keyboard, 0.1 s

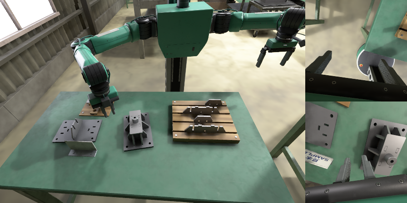R -226 504 477, -1 100 1, 88 0 47, 26. L 564 427 696, 0 100 1, -100 0 -3, 110. Base. Camera 1476, -4 68 73, 100 6 0

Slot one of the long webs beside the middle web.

R> d24 s2 q3
